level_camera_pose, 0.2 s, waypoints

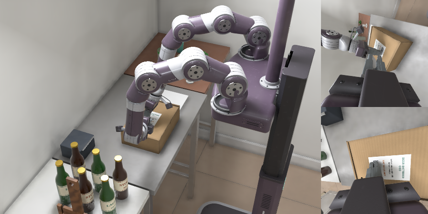R -79 1336 1536, -32 94 -14, 32 25 92, 2. L -61 1236 1400, 22 48 85, -17 88 -45, 14. Base. Camera 1443, 0 63 77, 100 0 0
R480834634468594486532525592002 L485809600522548585483588455014 B500500500

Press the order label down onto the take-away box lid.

R480836633467593485531526591006 B499500500
